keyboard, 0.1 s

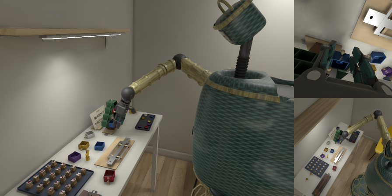R -175 620 1191, -30 95 9, -29 0 -96, 47. Base. Camera 722, 1 34 94, 100 -3 0

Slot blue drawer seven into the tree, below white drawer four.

> a5 f1 w1 x4
